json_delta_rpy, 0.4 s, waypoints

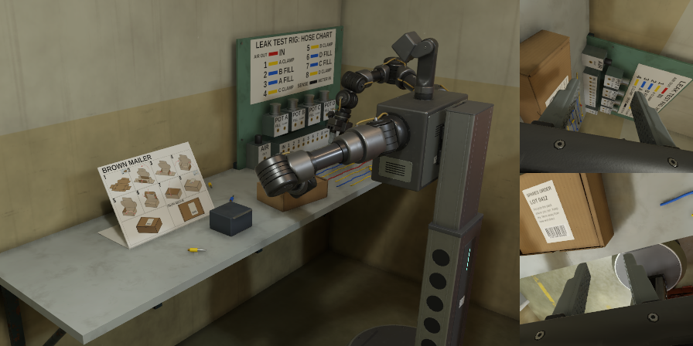R 481 -147 1006, 6 30 -95, -19 -93 -30, 40. L 480 232 1031, 84 -51 -21, 18 -10 98, 60. Base. Camera -714 1821 1721, 59 -73 -34, -77 -63 1

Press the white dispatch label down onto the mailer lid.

{"done": true}
